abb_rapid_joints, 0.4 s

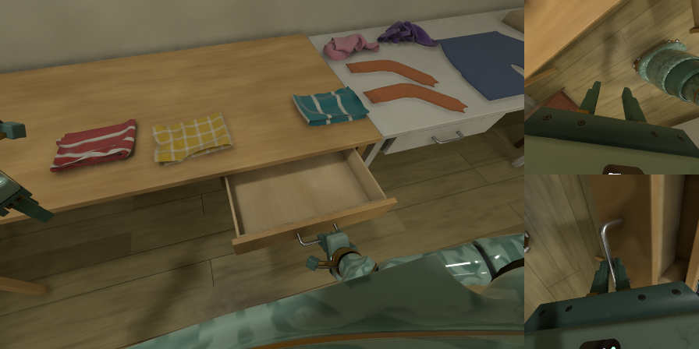R joints 16 54 -84 113 -9 -72 31, 287 -247 723, 65 -1 -76, 76 0 65, 12. L joints 80 70 -81 113 116 -106 31, 419 351 992, 0 1 -100, -71 -71 0, 39. Torso joints 369. Base. Head -15 56. Camera 125 -19 1393, 54 -14 -83, -26 -97 0
T_ROB_R: MoveAbsJ [15.7,54.0,-84.2,113.2,-9.4,-72.3,31.4], vmax, fine, tool0;
T_ROB_R: g_MoveTo 11.7;
T_ROB_L: MoveAbsJ [80.4,69.5,-81.0,112.6,116.5,-106.0,31.2], vmax, fine, tool0;
T_ROB_L: g_MoveTo 39.1;
Set_torso [368.8];
Set_base [0.0,0.0,0.0];
Set_head [-15.0,56.0];

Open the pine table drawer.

T_ROB_R: MoveAbsJ [14.9,54.2,-84.3,113.9,-9.9,-72.4,32.0], vmax, fine, tool0;
T_ROB_R: g_MoveTo 5.8;
T_ROB_L: MoveAbsJ [80.4,69.6,-80.9,112.6,116.4,-105.9,31.2], vmax, fine, tool0;
